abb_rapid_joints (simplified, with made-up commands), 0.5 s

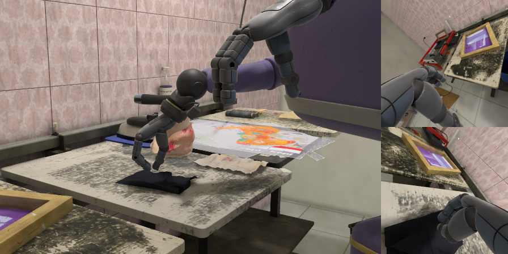R joints -18 23 10 102 14 -51 20, 337 -430 45, -3 2 -100, 94 -34 -4, 3, tips 17 33 104, 26 51 105, 7 51 105. L joints 44 10 -75 119 8 -111 78, 349 -10 251, 0 0 -100, -100 0 0, 83, tips 17 11 104, 26 -92 107, 7 -92 107. Torso joints 484. Camera 640 399 299, -43 -89 -19, -90 43 0
T_ROB_R: MoveAbsJ [-18.4,23.1,9.7,101.7,13.8,-50.9,20.0], v10, fine, tool0;
T_ROB_R: g_MoveTo 2.7;
T_ROB_R: Set_thumb [17.4,32.9,103.8];
T_ROB_R: Set_index [26.3,51.2,105.2];
T_ROB_R: Set_middle [7.2,51.2,105.2];
T_ROB_L: MoveAbsJ [43.6,9.7,-74.9,119.5,7.7,-111.2,77.8], v10, fine, tool0;
T_ROB_L: g_MoveTo 82.6;
T_ROB_L: Set_thumb [16.8,10.8,104.2];
T_ROB_L: Set_index [26.3,-91.8,106.5];
T_ROB_L: Set_middle [7.2,-91.8,106.5];
Set_torso [483.8];

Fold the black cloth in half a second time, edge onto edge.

T_ROB_R: MoveAbsJ [-15.8,22.7,7.6,94.1,14.3,-46.4,18.3], v80, fine, tool0;
T_ROB_R: g_MoveTo 0.0;
T_ROB_R: Set_thumb [16.9,33.0,103.6];
T_ROB_R: Set_index [26.3,50.6,105.2];
T_ROB_R: Set_middle [7.2,51.2,105.0];
